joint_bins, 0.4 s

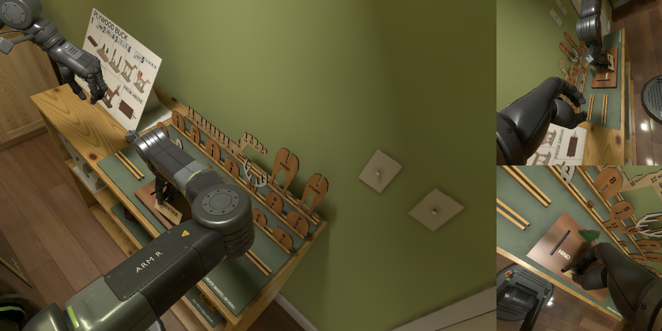R joints 91 5 -108 88 81 -76 83, 396 48 944, -46 -11 -88, 89 0 -46, 2, tips 15 39 125, 24 55 126, 7 57 125, -10 42 58, -22 41 52. L joints 91 83 -74 115 111 -71 -22, 374 311 1153, 0 0 -100, -57 82 0, 14, tips 15 -32 124, 23 -61 126, 7 -62 126, -10 -40 66, -22 -39 60. Torso joints 378. Base. Camera 145 -382 1703, 54 36 -76, 68 -72 14

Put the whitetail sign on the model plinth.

125 128 126 129 125 129 139 0 128 128 128 128 128 128 128 128 128 128 128 128 128 128 128 128 128 128 128 128 128 128 39 128 128 128 128 128 128 128 128 128 128 128 128 128 128 128 128 128 128 128
